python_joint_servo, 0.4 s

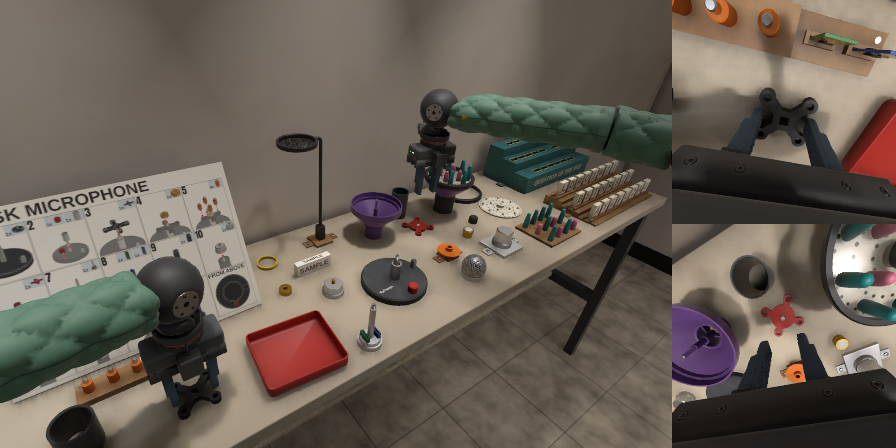R joints 107 40 -105 84 -77 88 -141, 897 -254 124, 0 0 -100, 6 -100 0, 33. L joints 118 73 -121 134 93 -81 74, 543 347 18, 0 0 -100, 26 -97 0, 52. Torso joints 462. Camera 104 273 587, 80 -28 -54, -31 -95 4
right.servo_j([1.864, 0.696, -1.824, 1.462, -1.351, 1.528, -2.463])
right.gripper.move(0.033)
left.servo_j([2.061, 1.268, -2.116, 2.339, 1.618, -1.417, 1.290])
left.gripper.move(0.052)
torso.move(0.462)

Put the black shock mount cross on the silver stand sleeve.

left.servo_j([2.050, 1.267, -2.119, 2.338, 1.605, -1.408, 1.291])
